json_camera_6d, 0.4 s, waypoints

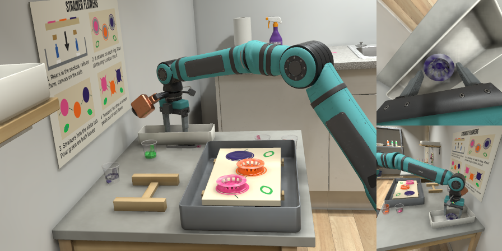R -45 20 1715, 8 96 28, 75 13 -65, 81. Camera 550, -8 -95 -29
{"arm": {"position": [-0.045, 0.020, 1.715], "rotation": [0.660, -0.264, 0.703, 0.747, 0.131, -0.652], "gripper": 0.081}}

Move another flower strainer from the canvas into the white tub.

{"arm": {"position": [-0.033, -0.027, 1.638], "rotation": [0.613, -0.271, 0.742, 0.786, 0.112, -0.608], "gripper": 0.084}}
